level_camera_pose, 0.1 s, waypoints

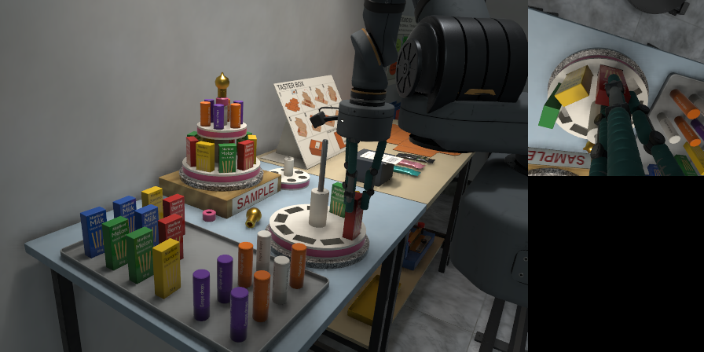R 195 327 764, 0 100 0, 41 0 -91, 26. Base. Camera 447, 1 34 94, 100 -4 0
R549582441500600500541500409026 B500500500

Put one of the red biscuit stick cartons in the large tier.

R549585441500600500542500409022
